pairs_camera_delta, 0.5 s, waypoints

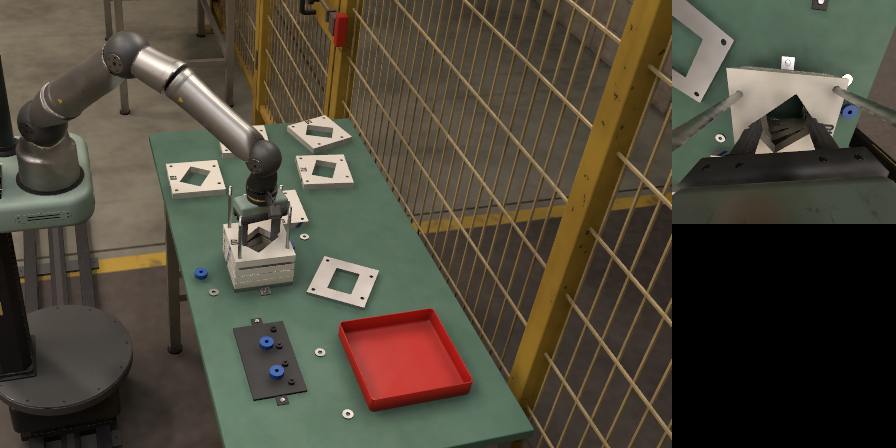R -175 37 1880, -10 79 61, -88 21 -42, 64. Base. Camera 1281, 10 -79 -61

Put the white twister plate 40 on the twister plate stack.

position x=-1 y=+7 z=+5 rotation rx=+0.0 ry=-0.1 rz=-0.2 grip=+9 | base forward=+0 left=+0 turn_left=+0.0
